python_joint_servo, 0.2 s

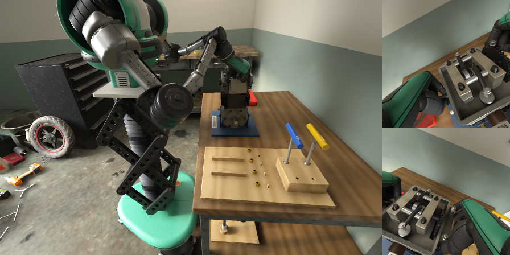R joints 42 24 -55 121 23 -89 72, 427 37 1000, -2 31 -95, 100 0 -2, 47, tips 12 6 125, 13 91 127, 6 45 63, -10 43 56, -22 42 51. L joints 12 50 -19 130 39 -76 48, 425 181 975, -3 -23 -97, -100 0 3, 0, tips 11 -46 122, 17 -51 125, 7 -45 63, -10 -43 56, -22 -42 51. Torso joints 334. Base. Camera 313 -736 1242, -11 85 -51, 99 9 -6
right.servo_j([0.727, 0.419, -0.957, 2.104, 0.394, -1.550, 1.257])
right.gripper.move(0.047)
right.move_thumb(0.012, 0.006, 0.125)
right.move_index(0.013, 0.091, 0.127)
right.move_middle(0.006, 0.045, 0.063)
right.move_ring(-0.010, 0.043, 0.056)
right.move_little(-0.022, 0.042, 0.051)
left.servo_j([0.206, 0.880, -0.324, 2.277, 0.679, -1.332, 0.837])
left.gripper.move(0.000)
left.move_thumb(0.011, -0.046, 0.122)
left.move_index(0.017, -0.051, 0.125)
left.move_middle(0.007, -0.045, 0.063)
left.move_ring(-0.010, -0.043, 0.056)
left.move_little(-0.022, -0.042, 0.051)
torso.move(0.334)
base.move(0.000, 0.000, 0.000)

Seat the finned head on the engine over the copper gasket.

right.servo_j([0.735, 0.408, -0.953, 2.105, 0.401, -1.577, 1.268])
right.gripper.move(0.032)
right.move_thumb(0.022, 0.057, 0.113)
right.move_index(0.017, 0.051, 0.123)
right.move_little(-0.021, 0.041, 0.052)
left.servo_j([0.222, 0.877, -0.324, 2.273, 0.710, -1.340, 0.824])
left.move_thumb(0.022, -0.082, 0.097)
left.move_index(0.028, -0.007, 0.094)
left.move_little(-0.021, -0.042, 0.051)
